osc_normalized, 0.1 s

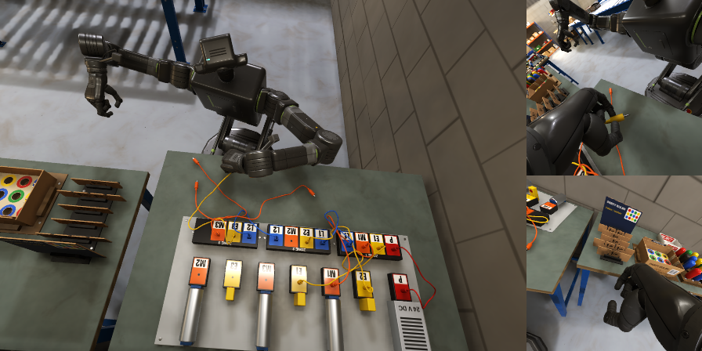R 421 -320 985, 0 26 -97, 100 0 0, 12, tips 18 27 106, 17 66 108, 7 43 74, -10 40 66, -21 39 59. L 465 191 963, -13 4 -99, 27 96 0, 1, tips 18 -35 106, 19 -57 108, 7 -45 63, -10 -42 56, -22 -41 51. Base. Camera 878 362 1742, -47 -9 -88, -33 94 8

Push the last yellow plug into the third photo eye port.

[0.003, 0.000, -0.001, 0.000, 0.000, 0.000, 0.73, 0.000, 0.000, 0.000, 0.000, 0.000, 0.000, 0.000, 0.000, 0.000, 0.000, 0.000, 0.000, 0.000, 0.000, 0.000, 0.129, 0.033, 0.013, -0.026, -0.114, 0.033, 1.00, 0.006, -0.017, -0.017, 0.006, 0.012, -0.013, 0.000, 0.000, 0.000, 0.000, 0.000, 0.000, 0.000, 0.000, 0.000, 0.000, 0.000, 0.000]
